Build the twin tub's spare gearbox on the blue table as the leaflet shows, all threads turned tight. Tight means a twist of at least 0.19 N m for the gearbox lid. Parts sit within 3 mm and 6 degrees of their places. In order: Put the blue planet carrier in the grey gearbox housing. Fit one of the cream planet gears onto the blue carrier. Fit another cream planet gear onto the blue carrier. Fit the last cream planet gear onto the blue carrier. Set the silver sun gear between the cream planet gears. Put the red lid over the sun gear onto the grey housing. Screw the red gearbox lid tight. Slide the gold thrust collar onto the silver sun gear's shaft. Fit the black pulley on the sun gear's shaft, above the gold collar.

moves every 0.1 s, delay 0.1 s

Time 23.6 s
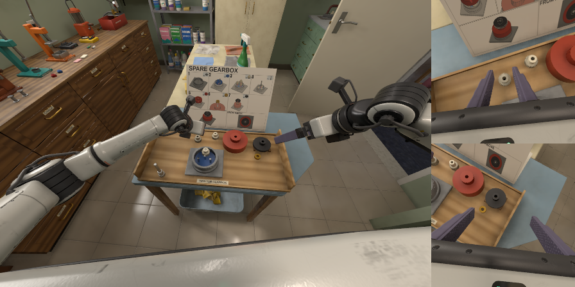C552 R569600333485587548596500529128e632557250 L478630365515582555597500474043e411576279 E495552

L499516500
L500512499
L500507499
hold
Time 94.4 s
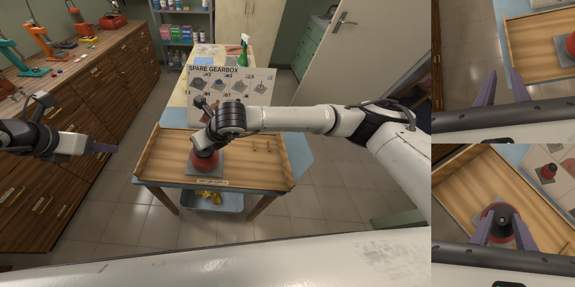C552 R487608332471586542582500557042e583553302 L412599319506587550599500488030e363543225 E495552

R540489501500504500500e533488489
R547492501500505500500
R550494501500506500500
R551495500499506499500
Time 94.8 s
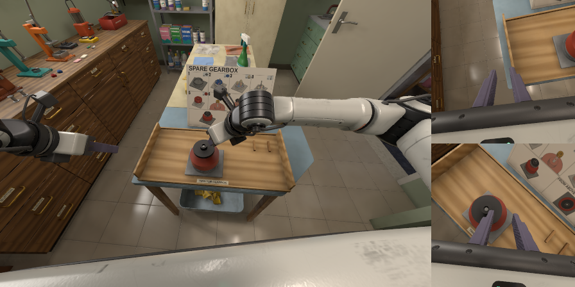C552 R505603333474586544586500552042e600549295 L412599319506587550599500488030e362543225 E495552

R551495501499505499500
R551495501499505500500
R548495501500505500500
R543496500500505499500
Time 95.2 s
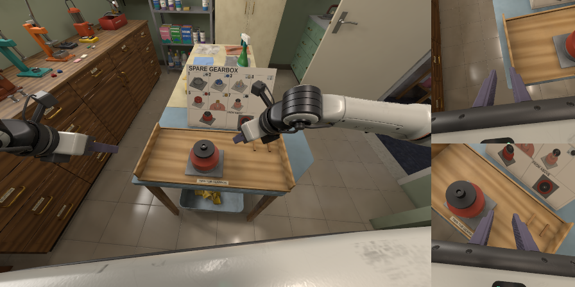C552 R528601333477586545590501545042e618546281 L412599319506587550599500488030e362543225 E495552

R534497500500504499500
R524498500
R514499501500502500500
R506499501
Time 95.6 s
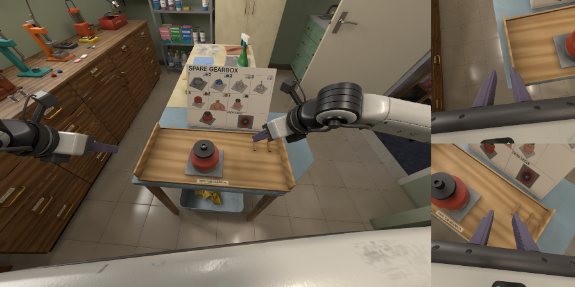C552 R541600333480586546592500540042e624544272 L412599319506587550599500488030e362543225 E495552

Re500497500
hold
hold
hold
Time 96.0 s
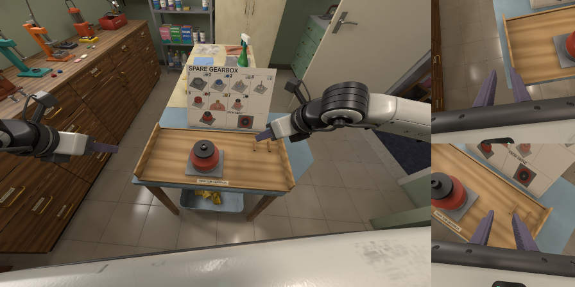C552 R542600333480586547592500539042e625543272 L412600319506587550599500488030e362543225 E495552

hold
hold
hold
hold
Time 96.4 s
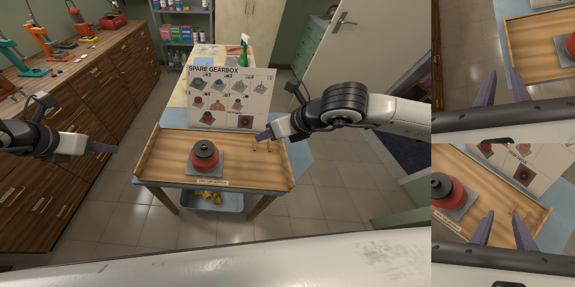C552 R542600333480586547592500539042e625543272 L412600319506587550599500488030e362543225 E495552

hold
hold
hold
hold
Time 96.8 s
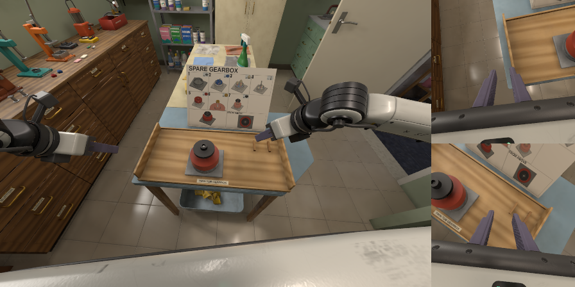C552 R542600333480586547592500539042e625543272 L412600319506587550599500488030e362543225 E495552

done
